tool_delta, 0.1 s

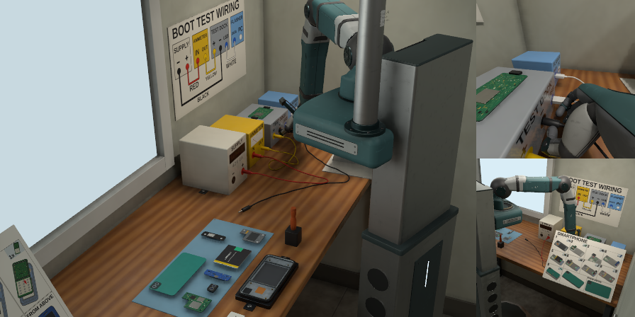R 135 903 2009, -59 75 28, 52 8 85, 11, tips 17 29 106, 17 67 107, 6 43 72. Base. Camera 1755, -2 45 89, 100 4 0

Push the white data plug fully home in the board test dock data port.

R501500477499500502501t500501500i499500500m500501503 B500500500
